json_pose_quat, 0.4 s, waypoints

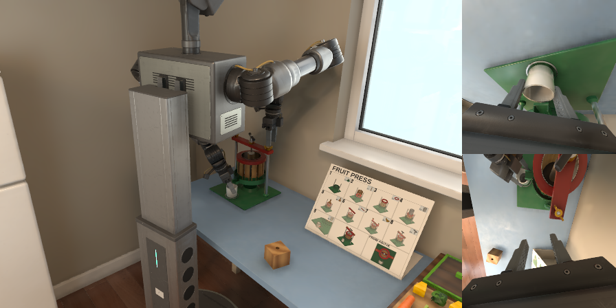R 420 -120 1091, 0 0 -100, 99 13 0, 44. L 370 55 815, 32 -29 -90, 67 74 0, 55. Base. Camera -875 -874 1667, 73 55 -40, 61 -80 1
{"right": {"position": [0.420, -0.120, 1.091], "rotation": [0.000, -0.661, -0.750, -0.002], "gripper": 0.044}, "left": {"position": [0.370, 0.055, 0.815], "rotation": [0.206, 0.348, 0.911, -0.080], "gripper": 0.055}, "base": [0.000, 0.000, 0.000]}

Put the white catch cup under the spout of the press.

{"right": {"position": [0.420, -0.120, 1.099]}, "left": {"position": [0.371, 0.056, 0.812], "gripper": 0.076}}
